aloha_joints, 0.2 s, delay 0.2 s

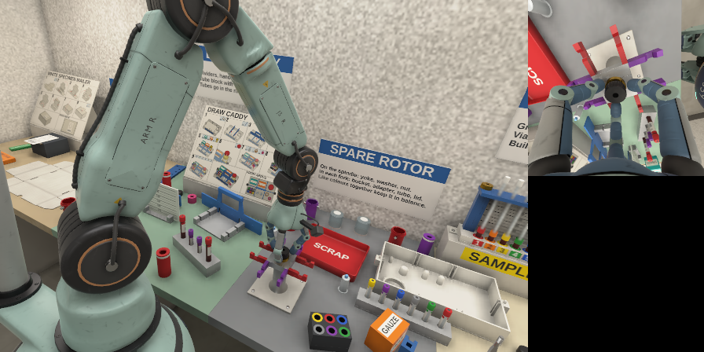R joints 29 15 128 5 33 -161, 322 -179 980, 0 0 -100, -63 78 0, 38, tips 0 -27 146, 23 14 146, -24 14 147. Torso joints 311. Base. Camera -235 -369 1474, 81 38 -44, 46 -89 8
[0.504, 0.258, 2.229, 0.081, 0.581, -2.817, 0.27, 0.000, -0.027, 0.146, 0.023, 0.014, 0.146, -0.024, 0.014, 0.147, 0.311, 0.000, 0.000, 0.000]

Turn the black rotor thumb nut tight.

[0.504, 0.258, 2.230, 0.081, 0.581, -2.884, 0.19, 0.000, -0.018, 0.146, 0.015, 0.009, 0.146, -0.016, 0.009, 0.147, 0.311, 0.000, 0.000, 0.000]
